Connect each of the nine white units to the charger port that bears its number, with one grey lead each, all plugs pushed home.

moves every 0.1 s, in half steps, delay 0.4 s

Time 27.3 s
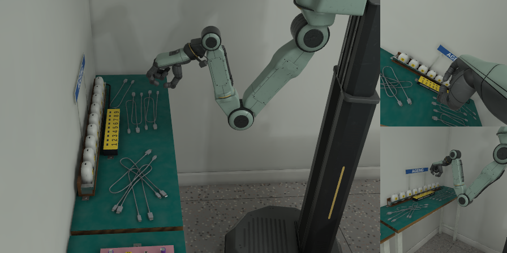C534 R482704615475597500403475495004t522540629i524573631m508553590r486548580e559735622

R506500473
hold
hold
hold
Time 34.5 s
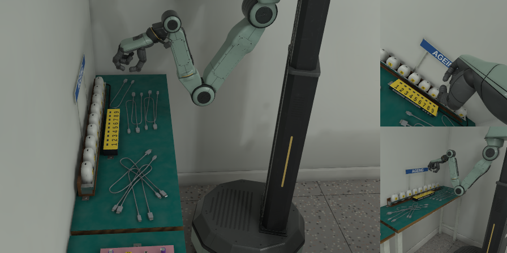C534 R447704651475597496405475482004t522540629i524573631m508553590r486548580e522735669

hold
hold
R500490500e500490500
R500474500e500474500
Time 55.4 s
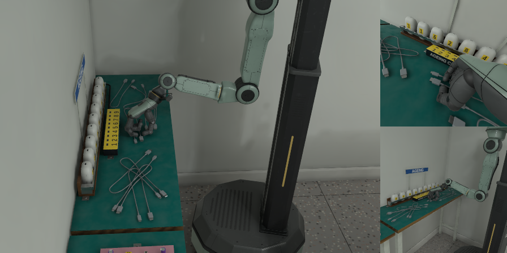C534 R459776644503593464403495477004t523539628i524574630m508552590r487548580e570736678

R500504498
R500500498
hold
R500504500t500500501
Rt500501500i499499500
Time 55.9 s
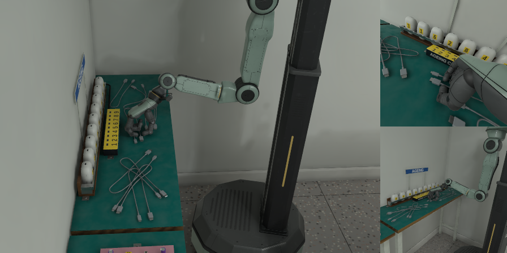C534 R459776644504593464403495477004t522539628i524574630m508552590r487548580e570736678

Rt500504500i500496501
Rt500504500
Ri501495500
Rt500503500i501494500
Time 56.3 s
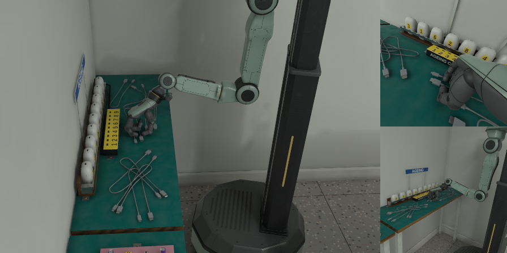C534 R459776643504593464403495477003t522540629i524574630m508552590r487548580e570736678

Rt500503500i501494500
Ri500495500
Rt499503500
Rt500499500i500499499
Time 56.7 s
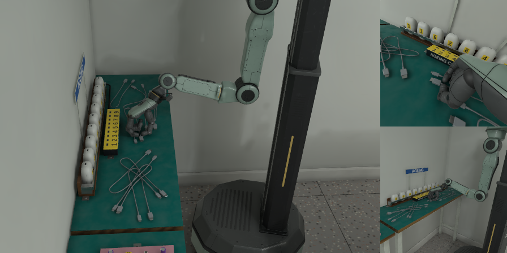C534 R459776643504593464403495477000t523544629i525569631m508552590r487548580e570736678

R500496502t500502499i501496498m500500499r500500499
R499492504t500503498i501495497m500500497r500500497
R499484506m500499496r500500496
R499478508t500504498i501495497m500500496r500500496
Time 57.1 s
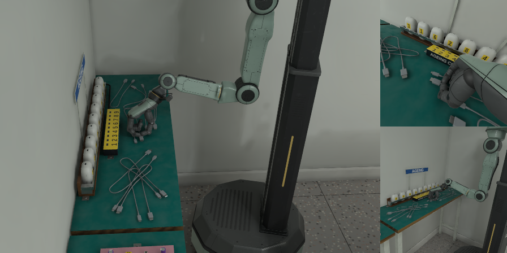C534 R459776643503593464403495477000t523546629i525564631m508552590r487548580e570736678

R499478510i501496498m500500496r500500496
R499480508m500500496r500500497
R499486504m500500496r500501497
R498490502m500500496r500501497
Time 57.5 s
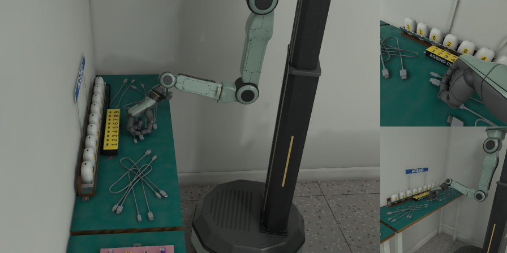C534 R459774644503593464403495477000t522546629i525563631m508552586r487548577e570736678

hold
Rm500501497r500501497
hold
hold
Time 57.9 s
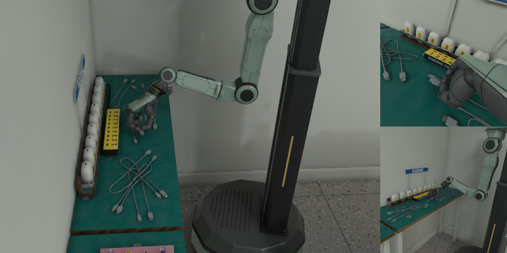C534 R458770646503593464403495477000t522546629i525563631m508552581r486549572e569736678

R498490502507496507500
R494476503514490516500
R489464508522482525500
R480458513529476534500
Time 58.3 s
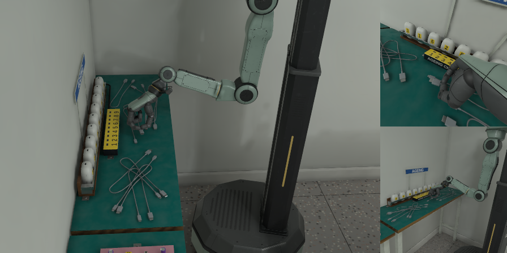C534 R458770646503593464403495477000t522546629i525563631m508553578r486550569e569736678

R474458518532474538500
R470460520532472538500i501495497m500501499r500501499
R467462523532474538500t501505498i501494497
R465464523532474538500t501506497i501494496r500501499
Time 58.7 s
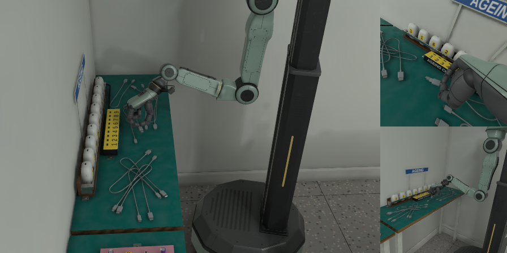C534 R456764648492597477407484466000t522546629i525563631m508553578r486550569e570736678

R465468523532474538500t501507497i501493496m500500499
R465470525532474540500t501508496i501492495
R465472525532474540500t501509496i501491495
R465474525532474538500
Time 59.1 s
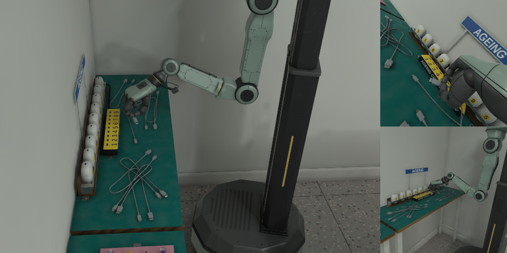C534 R448755654466594497424470442000t522546629i526563631m508554577r486551568e569736678

R463478525532474538500
R463482525532474538500
R467484523531476536500
R469488521529478534500
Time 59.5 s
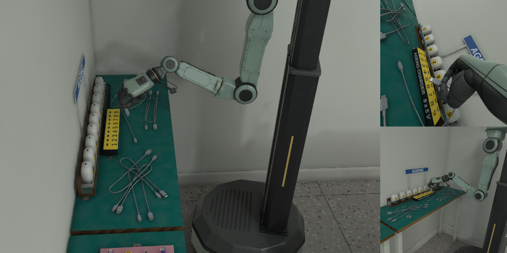C534 R439747659439579508448468421000t522546629i525563631m508554576r486551568e568736679

R468492519527478535500t501508496i502492495
R468496519527478533500t501507496m500500499
R476498513524482525500t501504498i501496497
R487502506514488516500
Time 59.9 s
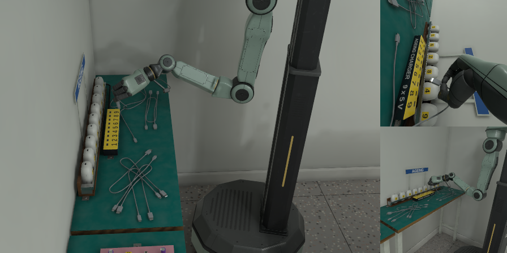C534 R429742665416553510475479405000t522546629i525563631m508554576r486551568e565735680

R494504501507494509500m500500501
R498502500505498505500
R498500500
R500502500502498500500
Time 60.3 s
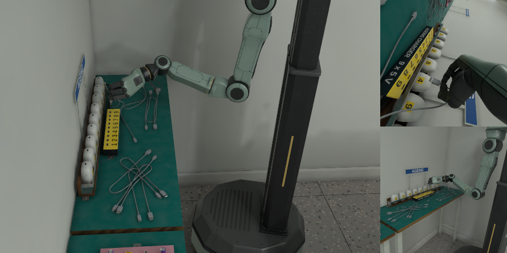C534 R423740668406535506491490401000t523546629i525563631m508554575r486551568e561735681

hold
R500500500500500500500
hold
hold
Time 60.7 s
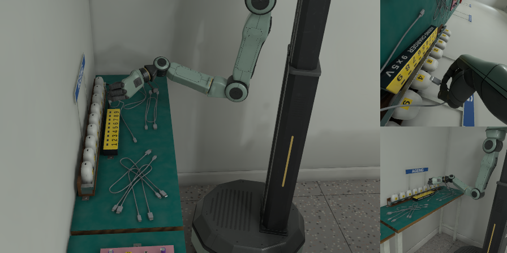C534 R423741668405531505493493400000t523546629i525563631m508554576r486551568e560735681

hold
hold
hold
R500506500503494504500
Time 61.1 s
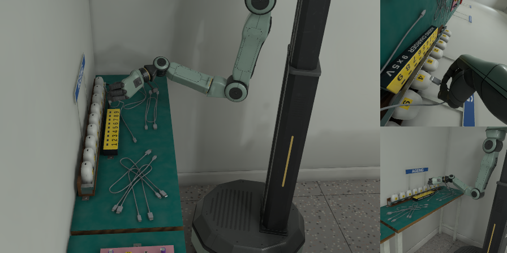C534 R423741668405531504493493400000t523546629i525563631m508554576r486551568e560735681

R500514500503486508500
R498524502504482512500
R496532503506480513500
R496542503506482511500
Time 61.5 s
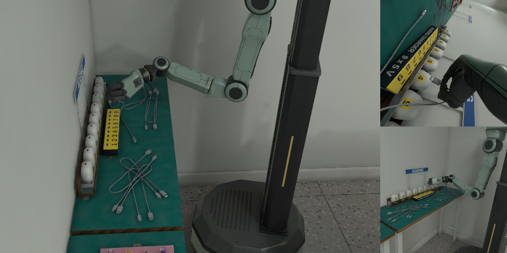C534 R423741668405531504494494400000t523546629i525563631m508554576r486551568e560735681

R498548500503488506500
R498540500
R500526500
R500518500500500500500
